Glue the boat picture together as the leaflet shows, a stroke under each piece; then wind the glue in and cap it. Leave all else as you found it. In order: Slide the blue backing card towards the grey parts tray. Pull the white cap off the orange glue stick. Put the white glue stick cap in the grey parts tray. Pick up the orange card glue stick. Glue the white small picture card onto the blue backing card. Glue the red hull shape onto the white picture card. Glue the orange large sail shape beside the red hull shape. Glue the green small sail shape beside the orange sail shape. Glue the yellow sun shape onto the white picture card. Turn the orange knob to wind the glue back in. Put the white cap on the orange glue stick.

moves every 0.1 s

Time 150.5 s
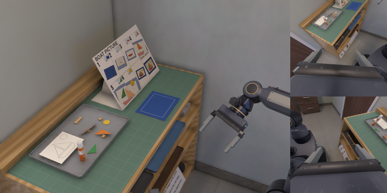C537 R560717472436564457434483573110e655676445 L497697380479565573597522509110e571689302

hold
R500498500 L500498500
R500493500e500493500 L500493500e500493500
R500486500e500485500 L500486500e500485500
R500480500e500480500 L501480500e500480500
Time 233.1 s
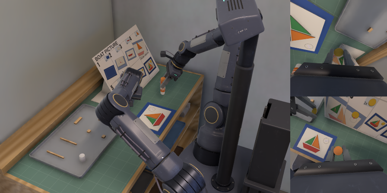C537 R518737595449586502497495600023e586639542 L478746569485590541402481504031e473676470

R530492543 L547506521490516501500
R529493542 L546510518483516498500
R523495532 L540512515481514497500
R517495522 L536512512480512497500
R509496512 L531510508482510498500
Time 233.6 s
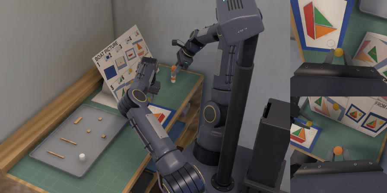C537 R531734614449586502497495600023e582642549 L499751579496598519406489533031e490689493

R504498504 L524507507486507498500
R501499499 L515505504491505499500
L508502500
hold
hold
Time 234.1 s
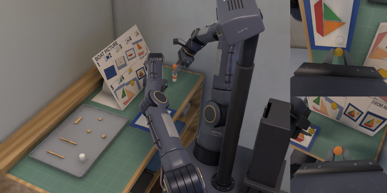C537 R533733616449586503497495600023e582642550 L509754582499600501410499544031e507699503

L500500499500500500500
hold
hold
L495504490
L490510482
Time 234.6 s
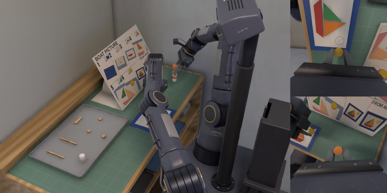C537 R533733616449586503497495600023e582642550 L508755581499600500410499544031e504698502

L490510482500500499500
L495508488499500499500
L499507493
L500506496
L499505498
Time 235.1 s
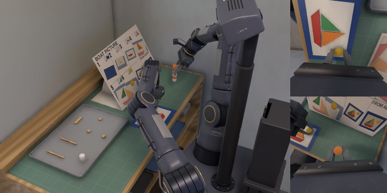C537 R533733616449586503497495600023e582642550 L505760575500600500410500544031e495696498

L500504499500500500510
L501503499500500500508
hold
hold
hold
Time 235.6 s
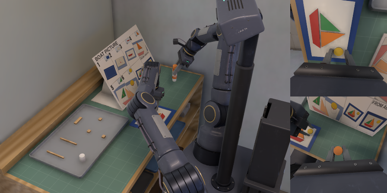C537 R533733616449586503497495600023e582642550 L505761576500600499410500544039e495696498

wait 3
L501498498
L504494497
L508490495
L512494493
L513500493e496500497
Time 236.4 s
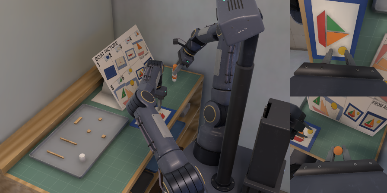C537 R533733616449586503497495600023e582642550 L509759574500600500410500544039e495694497

L508506495e497504500
L503508497
L501505499
hold
hold
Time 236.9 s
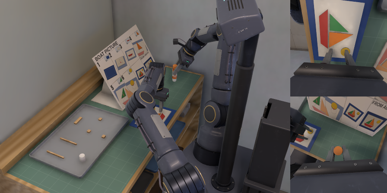C537 R533733616449586503497495600023e582642550 L510761573500600500410500544039e494694497

R491497489497494504500 L500489499
R482495478494487508500 L500474498502500500506
R476493470493482510500 L496462495510498501500
R472492465492480511500 L491459491517496502500
R471491463491479512500 L487464487523496502500e464463455
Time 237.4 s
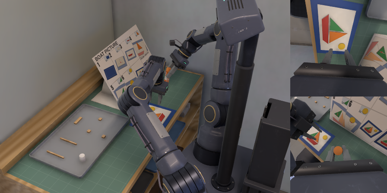C537 R521731602440576476469505595023e580643553 L508745571497598518409490539039e488683488

R472491463491478513500 L486471486527495502500e465466449
R473491464491478513500 L485473485528495501500e471468447
R474492464491478512500 L487472484527496500500e479470448
R475492464491478512500 L487471483527496498500e485473447
R475491465491479513500 L486470482527496497500e490476447
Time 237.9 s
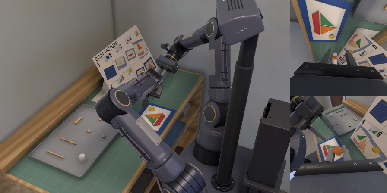C537 R507726583442554439431507572023e573648562 L499730563492576565406472520045e474665459

R475491465491479513500 L487472482524497496500
R477491466492479512500 L490476484520498496500
R480492470493482510500 L495485490512499497500
R484494477494486508500
R492497487496492505500
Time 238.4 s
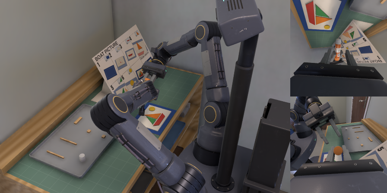C537 R496723568458535416411501545023e564655570 L496722558493559581404473511045e473658442

hold
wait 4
L500499498
hold
hold
hold
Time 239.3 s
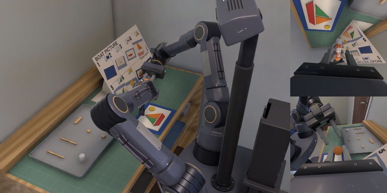C537 R496723567458534416410500544023e563656571 L496722557493559581404473511045e473658442

L500506507501500500500
L499513517
L499516522
L499516522
L499515520501500500500
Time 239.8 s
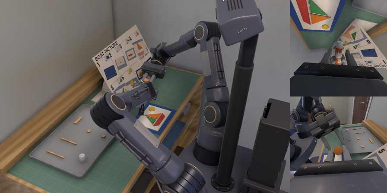C537 R496723567458534416410500544023e563656571 L495728567493558581404473511045e471665452

L499512517501500500460
L500507510501500500460
L500502502500500500460
hold
L501498498500500500460
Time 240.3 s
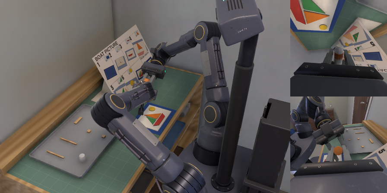C537 R496723567458534416410500544023e563656571 L494732572493558581404473511028e470668457

L501499499501500500472
hold
hold
R500499498500500500517
hold
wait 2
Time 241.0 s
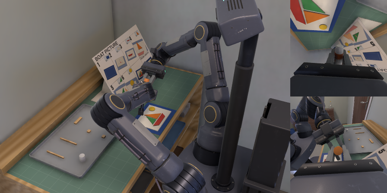C537 R496723567458534416410500544027e563656570 L494732572493557582404473511023e470669457

hold
hold
R501499499501500500500
R502497502510497500500
R504494504520493501500
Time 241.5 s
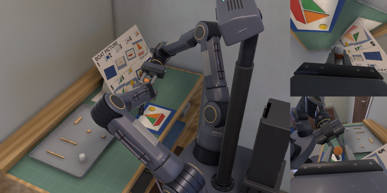C537 R496723568460539417410498543040e564655569 L494732572493557582404473511023e470669457

R505492506525491501500
R505492507527490501500
R504493508527490502500
R504492507527489504500
R503494504522481512500
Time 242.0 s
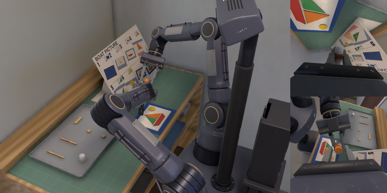C537 R498719572471574439404477518040e569646558 L494732572493557582404473511023e470669457

R501497501517471521500
R500500500514465526500
R500500499514462528500
R501500499515461529500
R501499498515461529500
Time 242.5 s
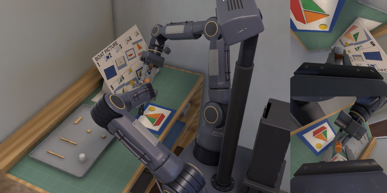C537 R498718573472577443437440450040e571646559 L494732572493557582404473511023e470669457

R501499498515461528500
R500499499515461529500
R500499499514462528500
R500499498514463527500
R501499498511470522500
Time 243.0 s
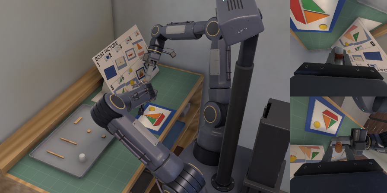C537 R498718573472577443522447418040e573647560 L494732572493557582404473511023e470669457

R501499498508478516480
R500499499505488509500
hold
hold
R501499499500500500500
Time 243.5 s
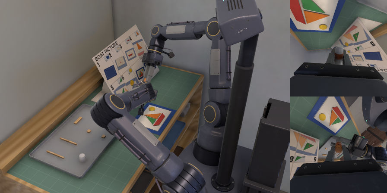C537 R498718573472577443547459422023e573648561 L494732572493557582404473511023e470669457

R501499499
R501499499499502499500
R501499499497510493500
R500499499493518486500
R500499498490527480500
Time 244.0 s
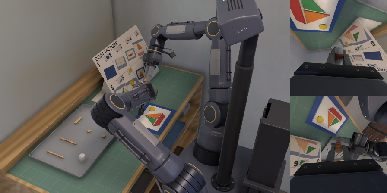C537 R498718573472577442530450419023e573647560 L495732572493557582404473511023e470669457

R501499499488534475500
R501499498486537473500
R501499499486538472500
R500499499486538472500
R500499498486538472500
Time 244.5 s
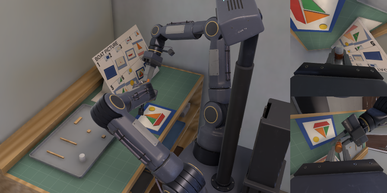C537 R498718573472577443455437437023e571646559 L495732572493557582404473511023e470669457

R501499498486537472500
R501499498486537472500
R500499499486538472500
R500499498486538473500
R501499498486538472500
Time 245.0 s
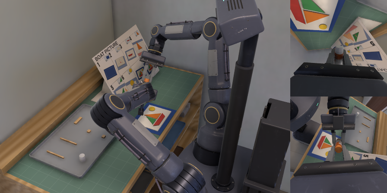C537 R498718573472577443404474512023e570645557 L494732572493557582404473511023e470669457

R501499498486538472500
R500499499486538472500
R500499499486538472500
R500499498486536474500
R500498498487534475500
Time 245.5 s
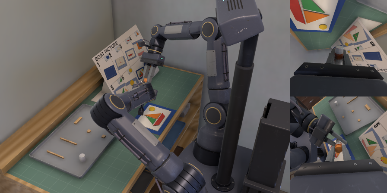C537 R498718573472577443438531572023e568645555 L494732572493557582404473510023e470669457

R500498498490527480500
R500499499493521485500
R500499499494517488500
R500499499495514490500
R500499499495513490500
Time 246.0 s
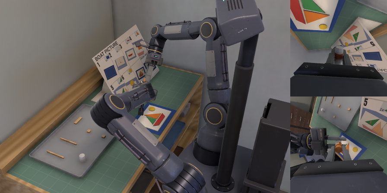C537 R498718573472577442483555582023e566644555 L494732572493557582404473510023e470669457

R500499499496513491500
R500499499498508495500
R500499498499503498500
R500499499
hold
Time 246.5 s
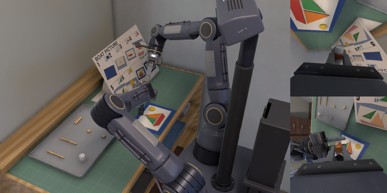C537 R498718573472577443498559580023e566644554 L495732572493557582404473511023e470669457

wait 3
L501498499
hold
hold
R501499498500500500517 L500498498
hold
hold
L500499499
hold
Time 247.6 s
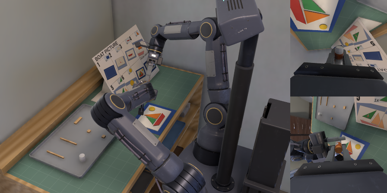C537 R498718573472577442498560580023e566644554 L495732572493557582404473511023e470668457

hold
L500499499500500500500
hold
hold
R500499499
R501495502
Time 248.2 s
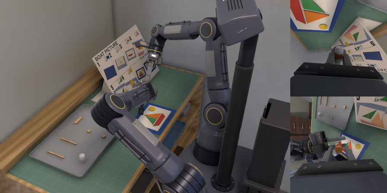C537 R498718573472577442498560580040e566644554 L494732572493558581404473511023e470668457

R505488507
R507483511 L496499493500498495500
R507481511 L488498484500494485500
R505486507 L479498474500490476500
R502493503 L473498468500487470500
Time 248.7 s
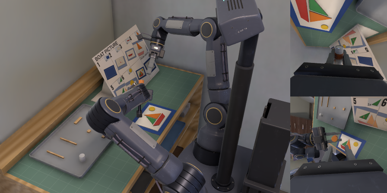C537 R501711578472577442498559580040e567644554 L489732566498558581400493502023e466669449

R496501495504499501510 L470499465500485466500e478511454
R488507486510497503500 L470498465501484465500e476520452
R480511476516494506500 L470498464500485465500
R473515470521492507500 L470497465500485466500
R470517468524491508500 L470497466499485467500
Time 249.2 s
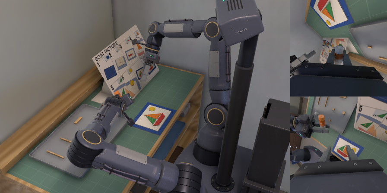C537 R493716569470586458487540591050e570641549 L472731546511554583421555474023e455680422

R469517467526491508500 L470498466498486466500e484547454
R467517465526491509500 L469498465498486465500e489547456
R465517463523490509500 L469498464497486465500e496539461
R465517462520489508500 L469497465495486465500
R465517461516488507500 L470498466494487466500
